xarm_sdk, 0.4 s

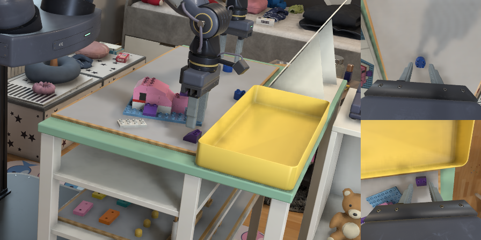R 637 -270 59, -1 0 -100, -4 -100 0, 42. L 538 308 57, 0 0 -100, -99 10 0, 42. Base. Camera 1007 -1461 545, -30 88 -37, 92 36 12
right.set_servo_cartesian([636.8, -269.9, 58.5, 180.0, 0.4, -2.1])
right.set_gripper_position(322)
left.set_servo_cartesian([538.1, 307.8, 56.8, -179.9, 0.2, -95.9])
left.set_gripper_position(321)
base.move(0.0, 0.0, 0.0)

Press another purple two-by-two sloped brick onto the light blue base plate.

right.set_servo_cartesian([636.0, -271.4, 43.3, 179.8, 0.0, -1.1])
left.set_servo_cartesian([538.0, 307.9, 56.7, -179.9, 0.1, -95.9])
